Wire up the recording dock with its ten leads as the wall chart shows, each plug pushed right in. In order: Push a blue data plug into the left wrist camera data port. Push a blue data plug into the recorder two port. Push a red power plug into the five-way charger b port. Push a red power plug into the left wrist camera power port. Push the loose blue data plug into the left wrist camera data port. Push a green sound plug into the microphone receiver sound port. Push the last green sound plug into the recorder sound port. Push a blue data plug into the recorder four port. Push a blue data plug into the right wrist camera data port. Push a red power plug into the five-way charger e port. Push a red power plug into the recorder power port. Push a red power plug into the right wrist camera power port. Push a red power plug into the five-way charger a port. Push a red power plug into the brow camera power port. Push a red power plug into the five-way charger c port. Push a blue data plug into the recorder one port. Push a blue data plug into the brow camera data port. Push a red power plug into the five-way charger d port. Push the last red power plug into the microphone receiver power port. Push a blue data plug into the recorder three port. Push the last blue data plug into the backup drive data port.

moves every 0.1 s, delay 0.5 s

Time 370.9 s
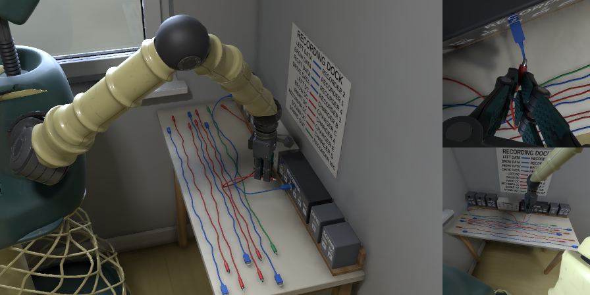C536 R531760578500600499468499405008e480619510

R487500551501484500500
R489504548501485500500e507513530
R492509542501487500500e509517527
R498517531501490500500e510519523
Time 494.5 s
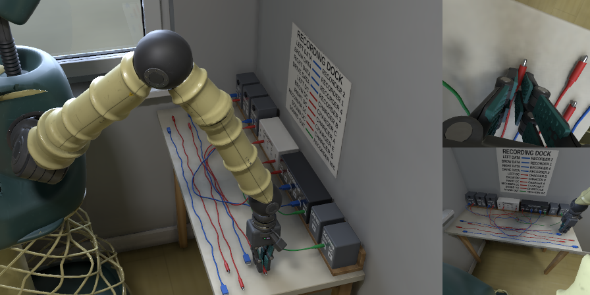C536 R527778502500600500405500470008e471617486

R497486548500484501500e501495514
R497496554500485500500e510499519
R496500554501485500500e512501521
R495500555501485500500e513502523
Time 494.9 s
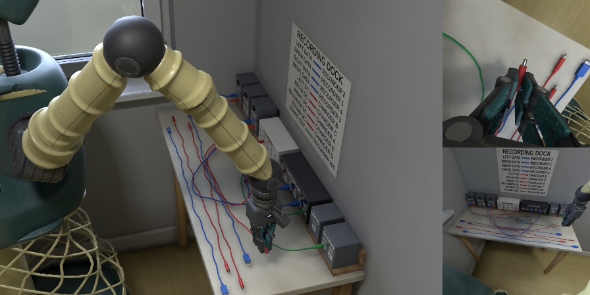C536 R527759505501600500410501456008e459608481

R495500555501485500500e513503522
R495500555501485500500e513503524
R495501554501485500500e513504524
R495500554501485500500e513506525
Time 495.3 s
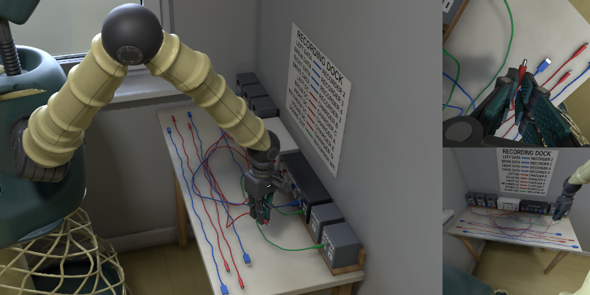C536 R526753525500600499423500436008e457605487

R496500555501485501500e513506526
R496500555501485500500e513507527
R496500555501485500500e513508527
R495500554501485500500e513508527
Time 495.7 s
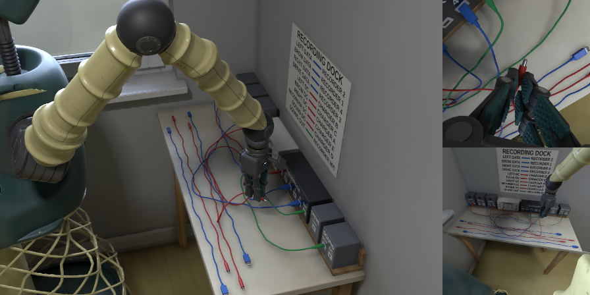C536 R523754548500600499439499421008e462605498

R496500554501486500500e513509527
R496501554501485500500e512510529
R496500555501485500500e512512529
R495500554500485500500e511512529
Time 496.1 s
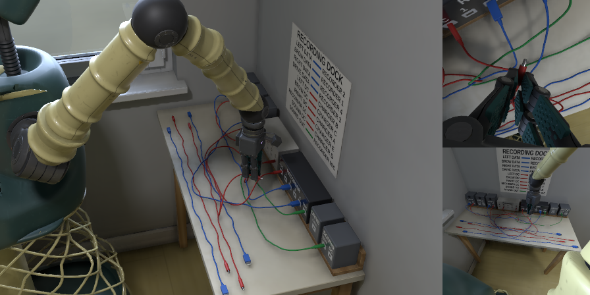C536 R522754572500600499459499409008e468607511

R495500553500486500500e511513530
R496501554501486500500
R496501554501485500500
R496502552501485500500
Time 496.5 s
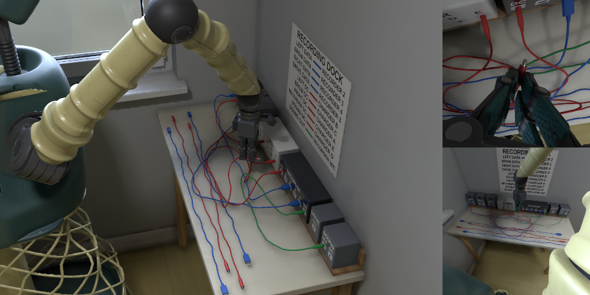C536 R520754595500600499480499402008e473611524

R496505550501486500500e510519530
R499514539501489500500e512521526
R502524527501492500500e512522523
R504529516501494500500e512522518
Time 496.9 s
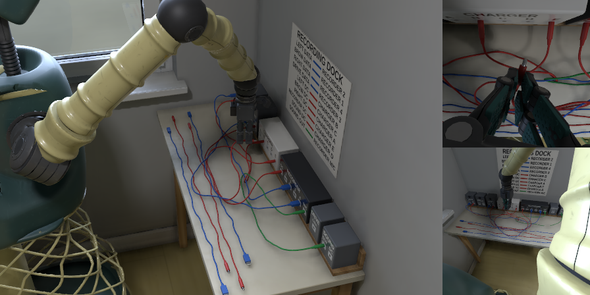C536 R518754619500600499502499400008e477616537

R504529510501496499500e511521515
R506522507
R508513505500499500500
R508505503500499500500
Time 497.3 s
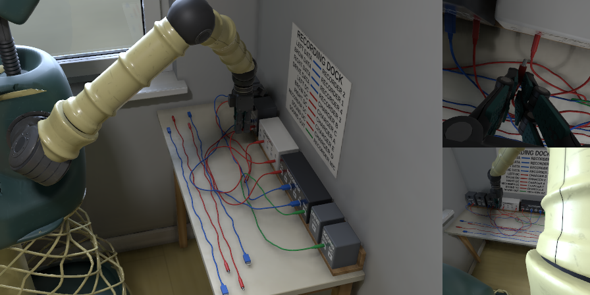C536 R517758638500600499521499402008e481624551

R505501501
hold
hold
R500500500
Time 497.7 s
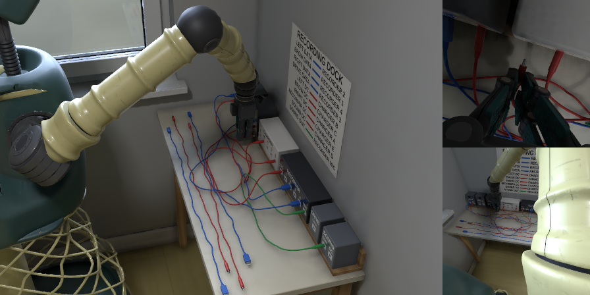C536 R520769642500600500526500403008e486633558

hold
R501500500
R502499501
R504499501
R505499501
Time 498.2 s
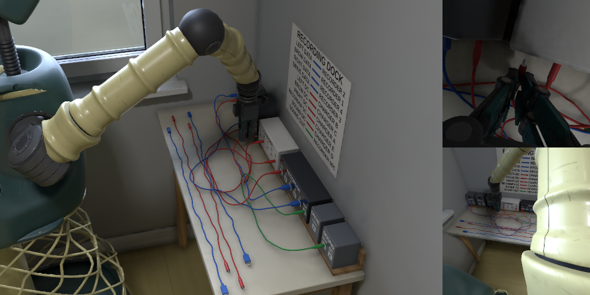C536 R521770643500600500527500404008e487635558

R506499502
R506499502
R505499502
R506500502
R507500502
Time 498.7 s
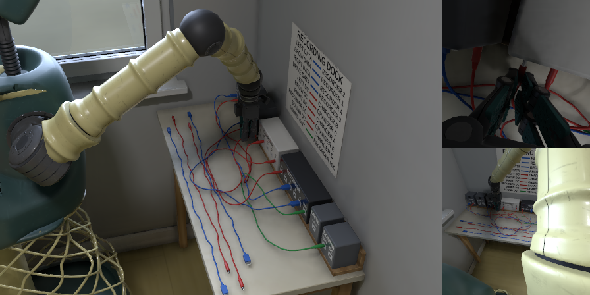C536 R523770643500600500527500404008e487635559

R508501502
R509501502
R510501503
R510501503
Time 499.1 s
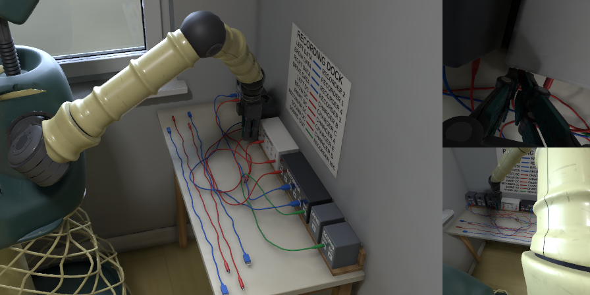C536 R525769644500600499527500404008e488636559

hold
R508501502
hold
hold
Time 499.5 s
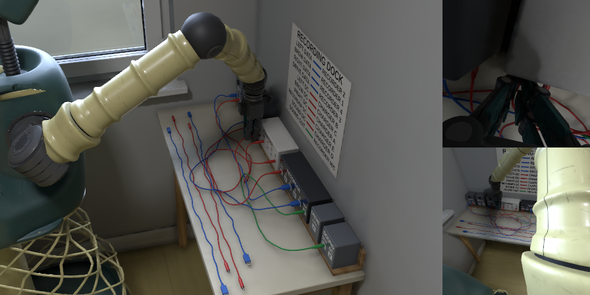C536 R526769644499600499527499404008e489638559

R504501501
R501500500501500498511
R500500500
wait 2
R499497500
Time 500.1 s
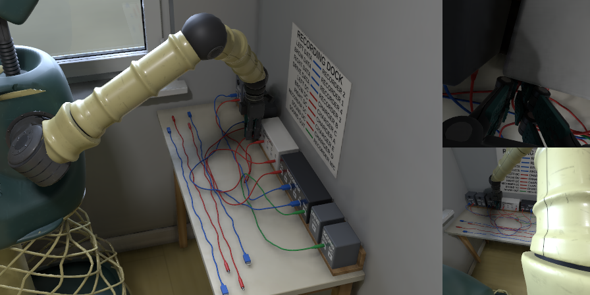C536 R526769644499600499527499404008e489638559

R497488499e498494494
R494477499e495488490
R490467499500498500500
R487466501500495500503
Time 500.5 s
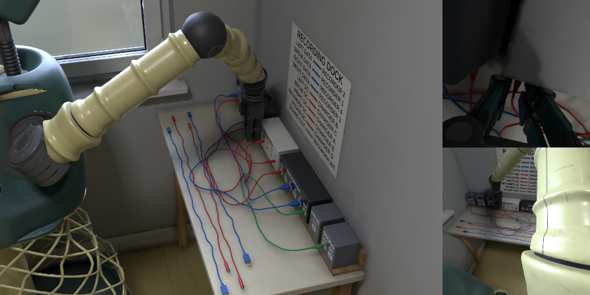C536 R527769644500600500527500404019e488637559

R483475507500490500500
R479487512500485501500
R479495514499481501500e501502501
R480498514500481500500e502504502
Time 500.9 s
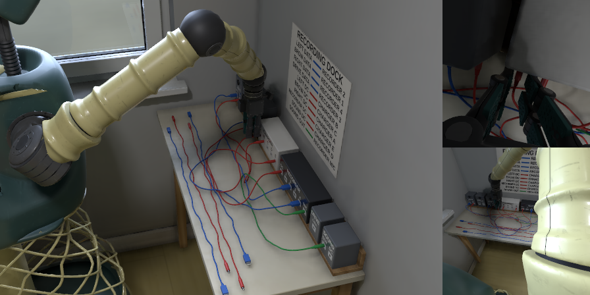C536 R525764644500600500527500404019e487634557

R479500513500481500500e502504504
R478499514500481500500e501503505
R478499514500481500500e501503505
R479499514500481500500
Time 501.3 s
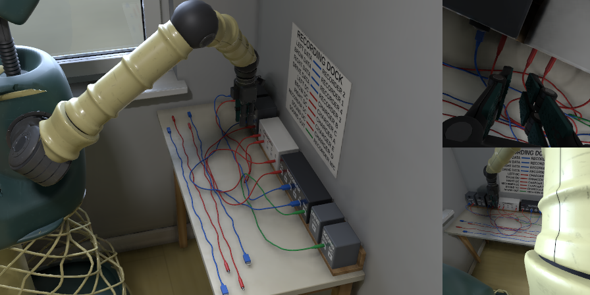C536 R518753647500600500540500409022e483628554

R478499514500481500500
R478500513500481500500
R477500513500481501500
R478500513500482501500e503507505
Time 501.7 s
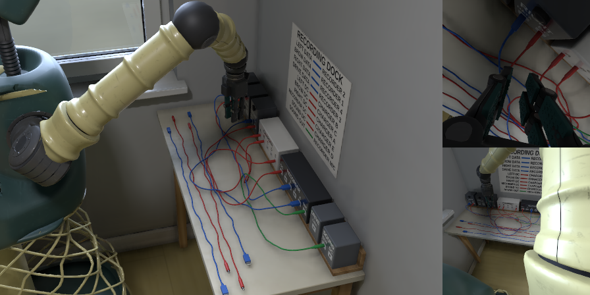C536 R509753652500600500565500424022e484629556

R477500513501481500500e503507506
R477501513501481500500
R476500513500481500500
R475501513500481500500
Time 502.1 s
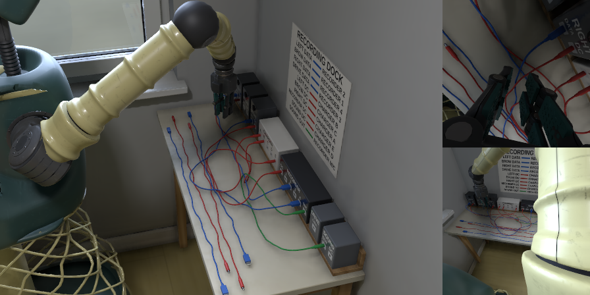C536 R500753658501600499584499446022e484630559

R476501513500481500500
R476502513500481500500e502508509
R476505513500481500500
R477510512500482501500
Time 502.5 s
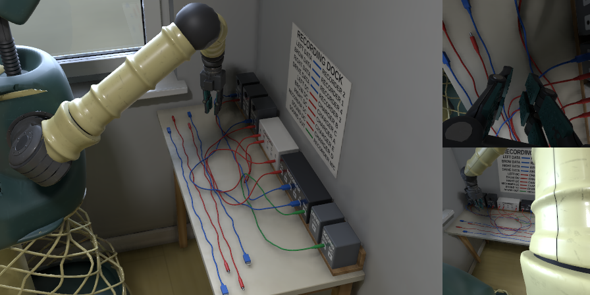C536 R490753664500600500596500471022e484632562

R481519510500486501500
R487528507500490500500
R493532504501494500500e505518514
R497532501e506518510
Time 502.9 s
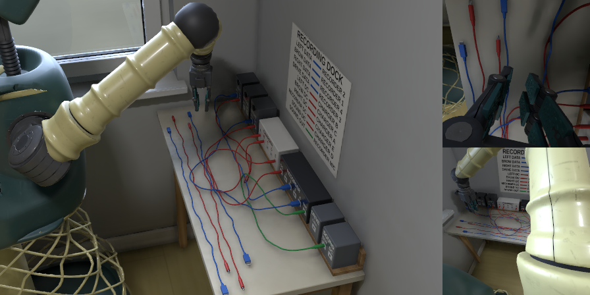C536 R480753669501600500600499500022e484635567

R500526500e504514508
R500519500e502510507
R500510500e501505504
R500506500e501503502
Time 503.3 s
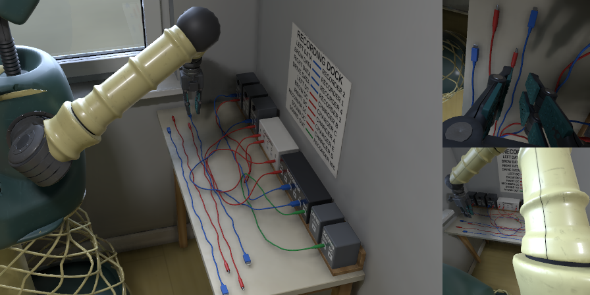C536 R472761674500600499598500522022e484640573

hold
hold
hold
R497501499501500496491
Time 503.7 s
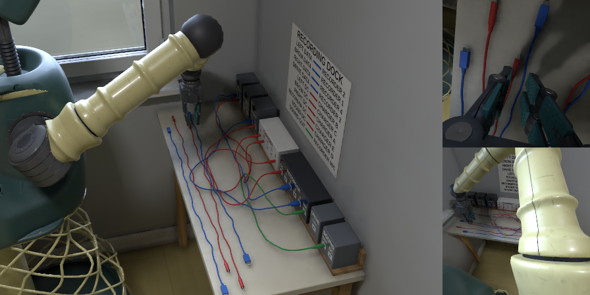C536 R471773674500600500597500524022e486646577

R495503498501500492500
R493505498502500489500
R492506499503501488500
R495508498502501491500
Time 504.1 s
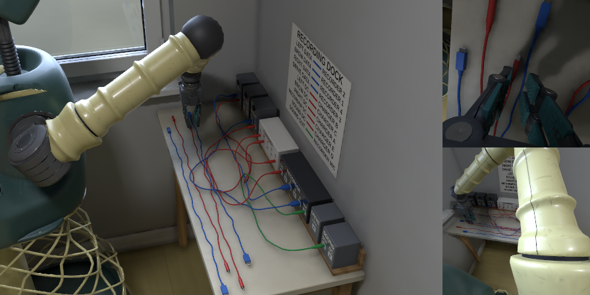C536 R471774674500600500597500524022e487647578

R498508499501500495500e488495513
R497508499e495500507
R494505499e498501504
R495502499499500503500e508507496
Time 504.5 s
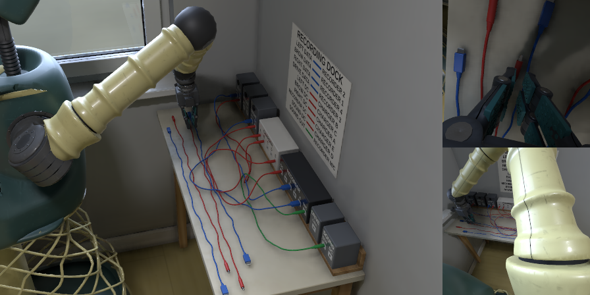C536 R469776674510599502597490523013e480641583

R498503499498500507500
R502504500498500510500
R502505500497500511500
R501503500498500509500
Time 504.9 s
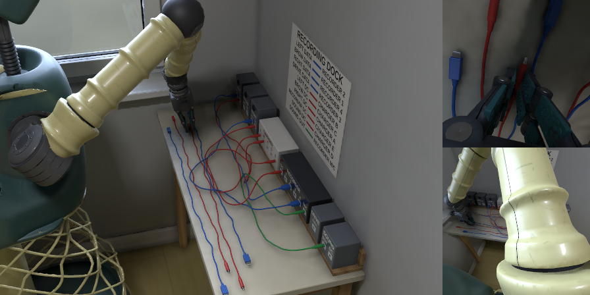C536 R468779673519598504596481522014e473637589

R501502501499500506500
R501502500499500503500
R501502500500500502500
hold
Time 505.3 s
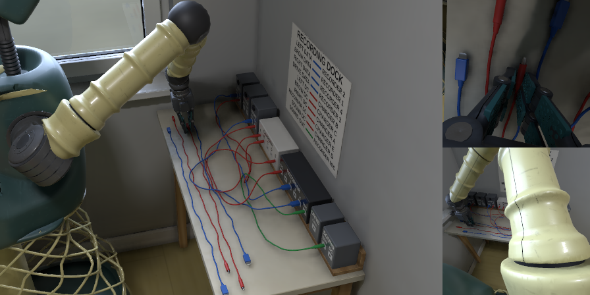C536 R467780673511599502597489523013e479642585

hold
R500502500500500500487
hold
hold
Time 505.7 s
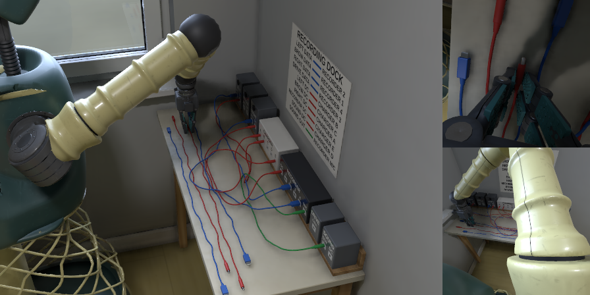C536 R467781673501600499597499523013e485648582

hold
hold
hold
R500491500500501500500
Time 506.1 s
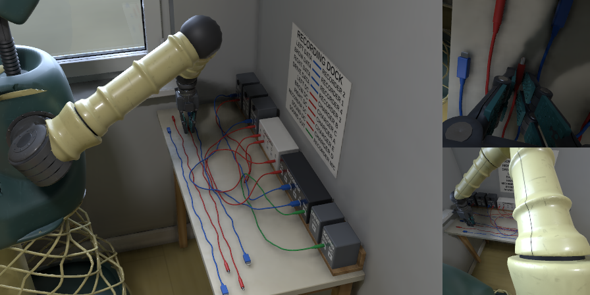C536 R467781673500600500597500523013e486648581

R500479500500503500500e498489492
R500469501500509500500e495483490
R502467501500514500500e492480491
R507473502500517500500e492482494
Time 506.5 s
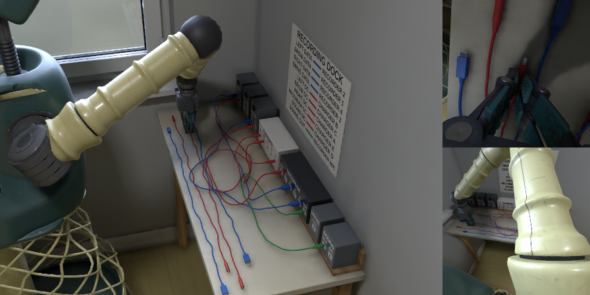C536 R467781673500600500597500523008e486648581

R511483503500519500500e494489497
R514492504500519500500e496495501
R517497505500518500500e497497503
R518499505500518500500
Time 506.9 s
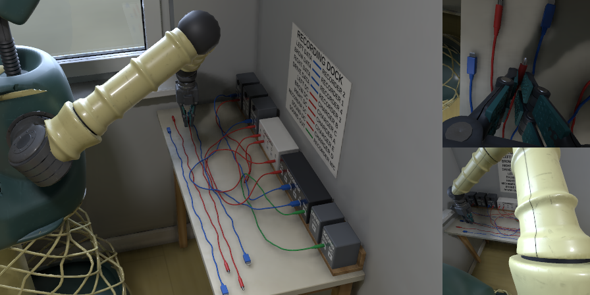C536 R468771673500600500599500514008e484644578

R518500505500519500500
R518500505500519500500
R517500505500518500500
R518500505500519499500
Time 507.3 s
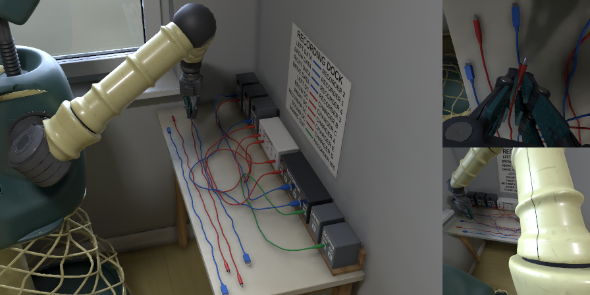C536 R473765674500600500599500486008e482638577

R519500505500519499500e498502505
R518500505500518500500
R518500504500518500500
R518499505500519500500
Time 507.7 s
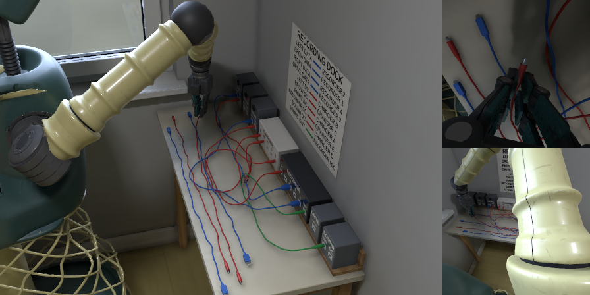C536 R480765677500600500591500459008e480638579

R517499506500519500500
R518501505500519500500
R518501504500518499500
R518500504500518499500e499504506
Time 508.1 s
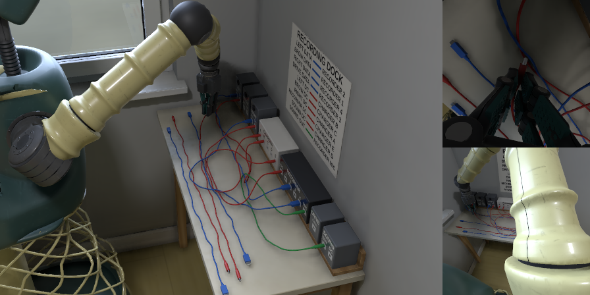C536 R489765679500600500576500435008e479638581

R518501504500518500500
R520506500501516500500
R519511497501513500500
R517510497500509499500
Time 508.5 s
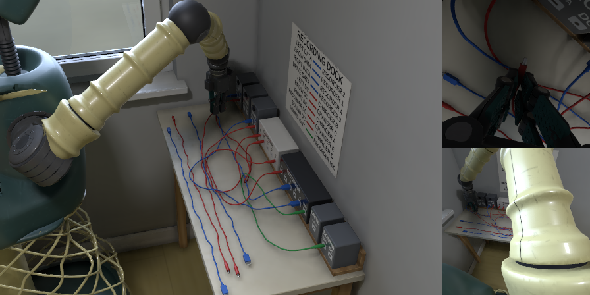C536 R496765681500600499555500416008e478639584

R513507498
R509503500500501500500
R506501500
hold
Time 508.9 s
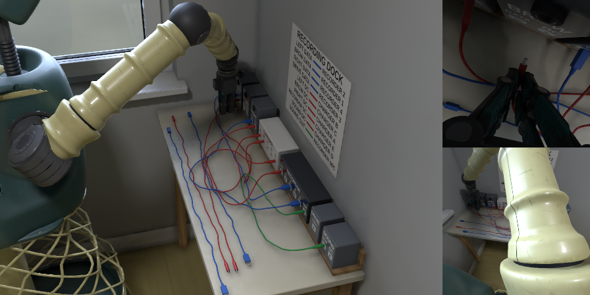C536 R505767682500600500532500405008e478641586

hold
hold
R501499501
R503500502
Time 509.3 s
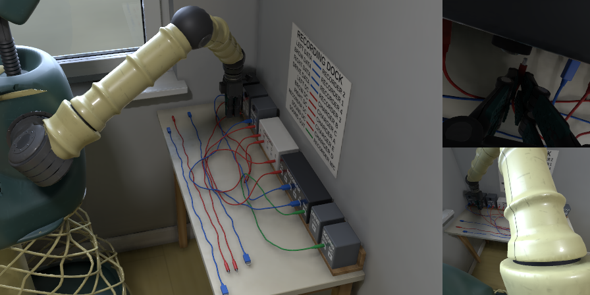C536 R510769681500600500527500404008e479644587

R504500502
R505500502
R505500502
R504500501
R504500501
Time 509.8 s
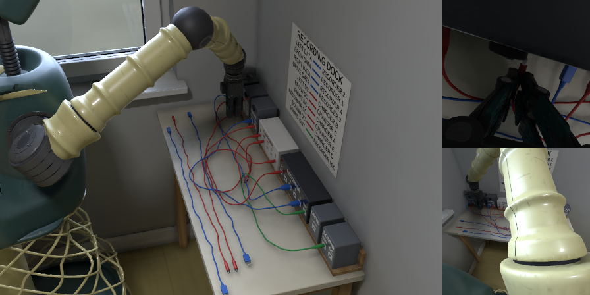C536 R510769681500600500527500404008e480645587

R505500501
R506500502
R507500502
R507500503500500499500
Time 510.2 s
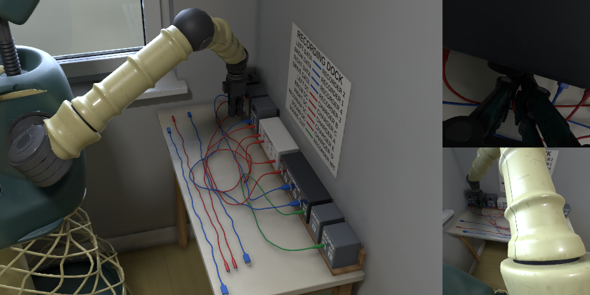C536 R512769682500600500527500404008e480646587

R508500503
R509500503
R510500503
R508500502
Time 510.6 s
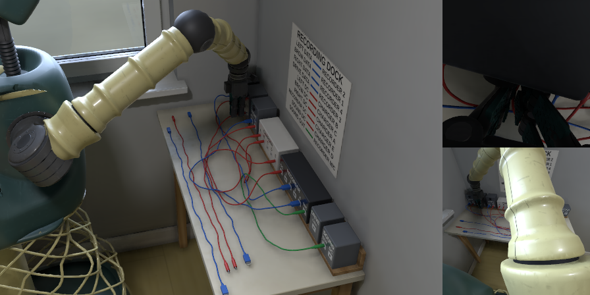C536 R514769682499600499527500404008e481647588

hold
hold
R503500502
R500499501501500498511e500497497
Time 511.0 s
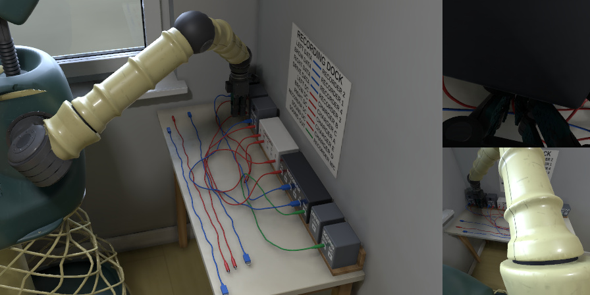C536 R515769683499600499526499404008e481648588

R499499500e501497497
Re500498498
hold
R499498500
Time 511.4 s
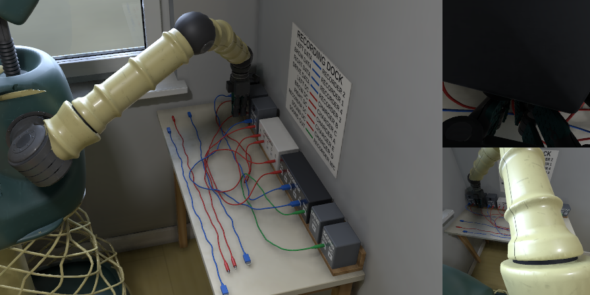C536 R515769683499600499526499404008e481649588

R498488500
R495477499
R492468496
R491466491500502500504
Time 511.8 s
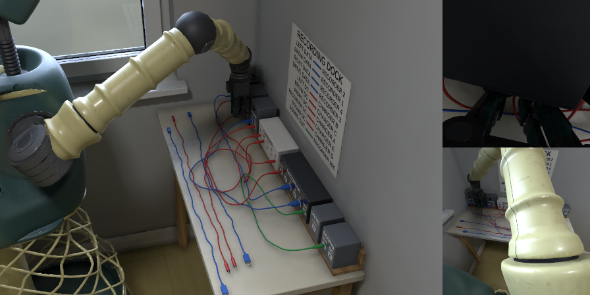C536 R515769683500600499526499404019e482648587

R494474477500506500500
R496486461500510501500e498473470
R499493450500513501500e500474465
R499497447500514501500e498475465
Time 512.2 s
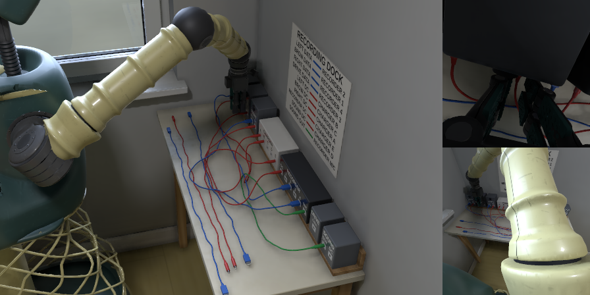C536 R514763683501600500526500404019e480644586

R498499447499514500500e495476467
R498499448499514500500
R500498447499514501500
R500498446499514501500
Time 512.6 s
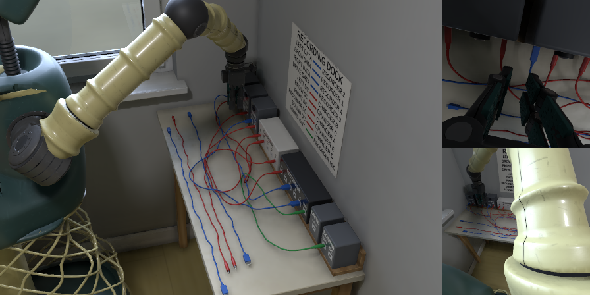C536 R511753670501600500516500401023e477632577

R499498446500515500500e492480468
R498499447500515500500e491482468
R499499447499514500500e490483471
R499499447499514501500
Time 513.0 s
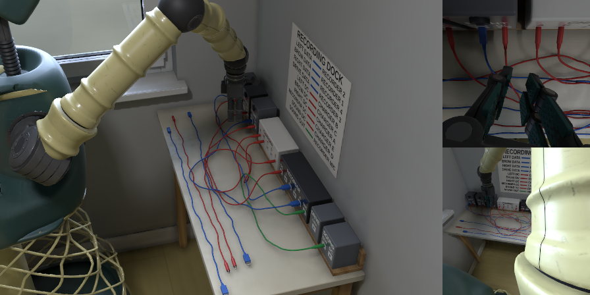C536 R511753647501600500495500400023e475621563

R498499447499514501500
R498499446499514500500
R498499447499514500500e487487472
R498499448499514500500e489489471
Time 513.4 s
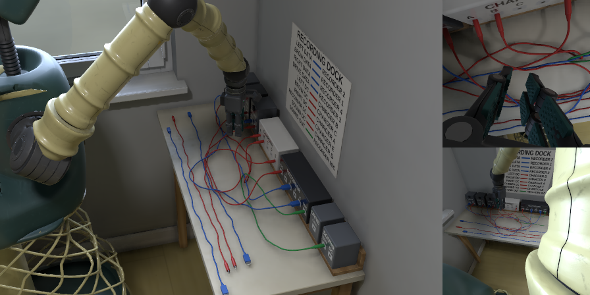C536 R511752624501600501473501404023e471612549

R498500447499514500500
R498500448499514500500
R497500448499514500500
R497499447499514500500e487491473
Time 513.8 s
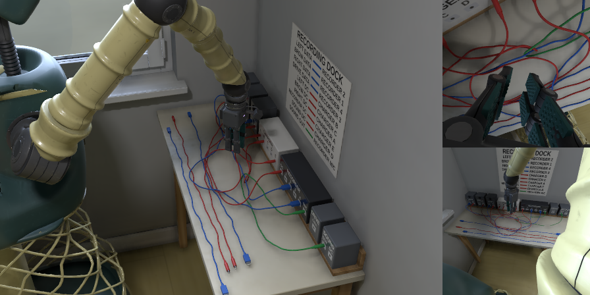C536 R510752601500600500453500412023e466605537

R497500446499514500500
R498500446499514500500
R497500448499514500500
R497500448499514500500e486495474
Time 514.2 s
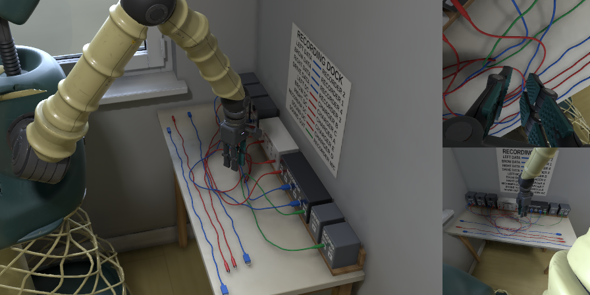C536 R509752578500600500436500424023e461601524

R497500447499514500500
R498500446499514500500
R497500447499514500500
R497501448499514500500e488498477
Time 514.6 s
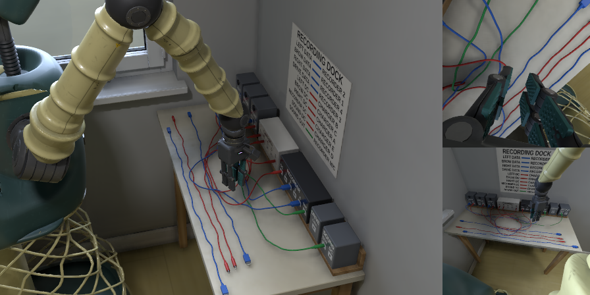C536 R508752555500600500421500439023e455597512

R498505451499513500500e493501480
R498511456499511500500e500503486
R499520470499508500500e511508497
R499528483498504500500e522512506
